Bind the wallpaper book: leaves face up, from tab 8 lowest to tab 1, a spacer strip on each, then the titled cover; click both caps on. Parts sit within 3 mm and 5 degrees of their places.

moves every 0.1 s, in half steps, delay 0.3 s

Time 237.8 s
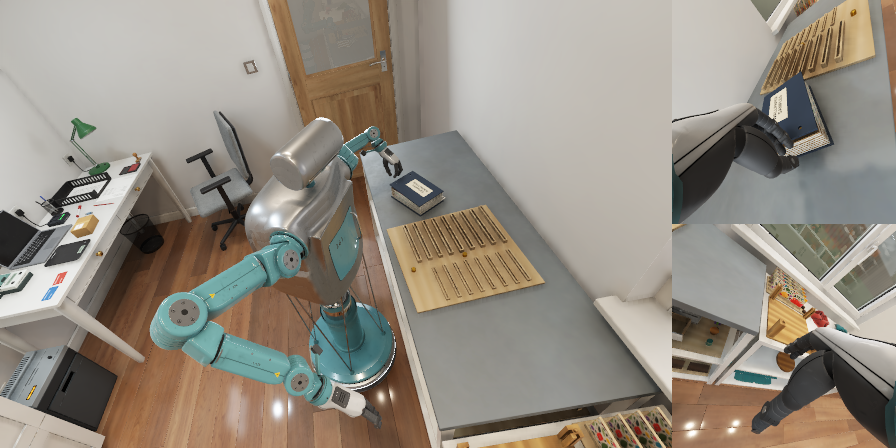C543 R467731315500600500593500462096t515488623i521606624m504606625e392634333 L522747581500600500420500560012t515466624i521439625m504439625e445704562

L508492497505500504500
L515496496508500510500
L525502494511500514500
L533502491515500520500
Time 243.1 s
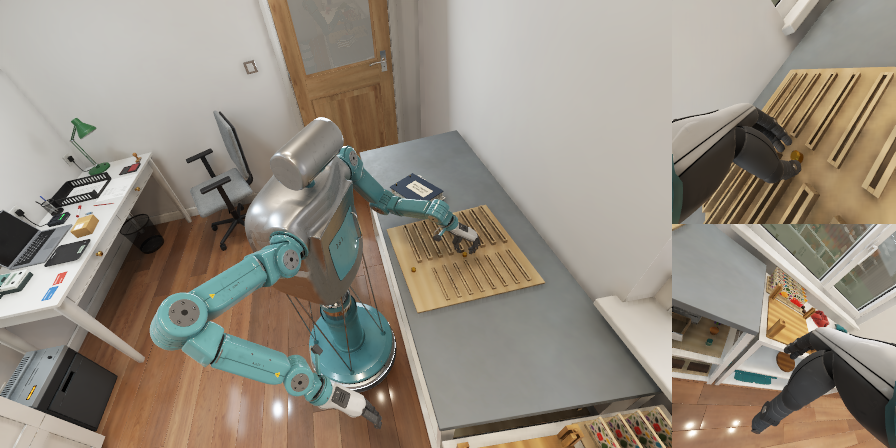C543 R467731315500600500593500462096t515488623i521606624m504606625e392634332 L576762459500600500402500520026t515474624i521432625m504432625e504733516

hold
L498508499t500495500i500504500m500505500
L499516497
L499518497i500504500m500506500
L500514500t500496500i500505500m500506500
L500508500t500497500m500506500
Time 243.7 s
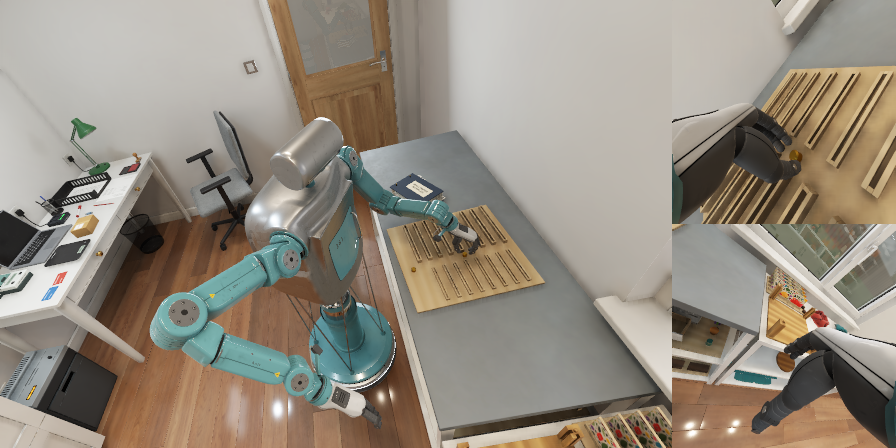C543 R467731315500600500593500462096t515488623i521606624m504606625e392634332 L575763459500600500402500520023t515472624i521434625m504435626e503733516

Lt500496500i500505500m500506500
Lt500501500i500505500m500500499
Lt500499500i500501500m500502499
Lt500494499i500502499m500503499
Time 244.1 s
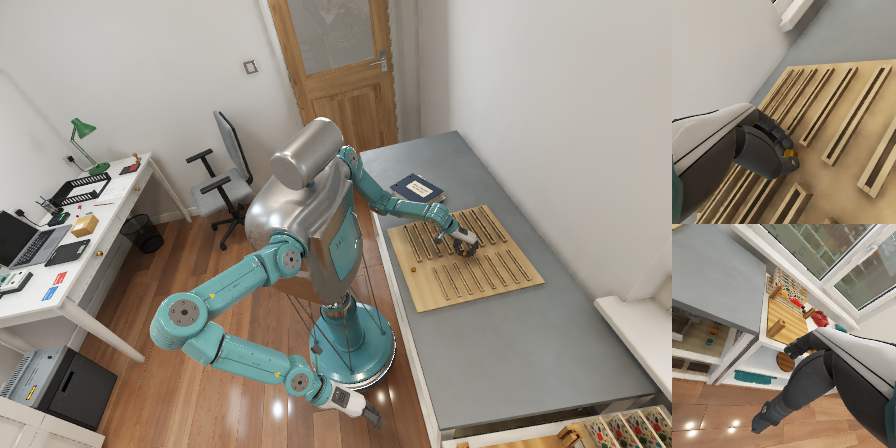C543 R467731315500600500593500462096t515488623i521606624m504606625e392634332 L576765458500600500402500520013t515468624i521439625m504441626e503734516

Lt500493498
Lt500492498i500503499
Lm501504499
hold
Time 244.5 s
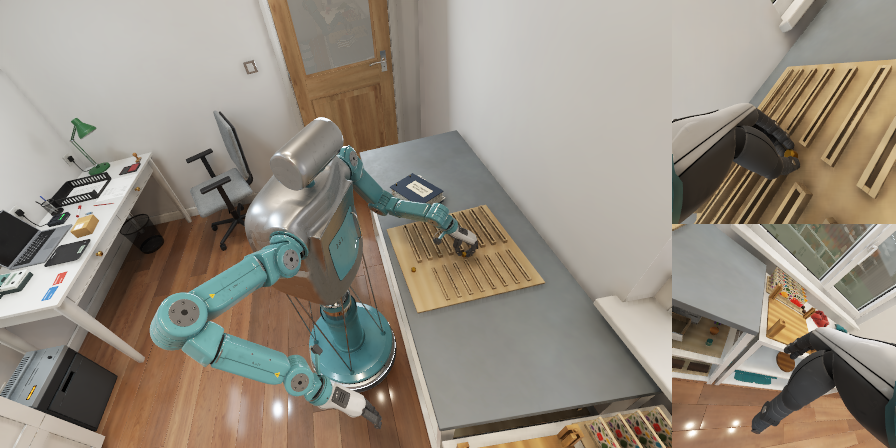C543 R467731315500600500593500462096t515488623i521606624m504606625e392634332 L575765458500600500402500520012t515468625i521441625m504442626e503734516

hold
L499490502
L499476506
L499460522499502502500
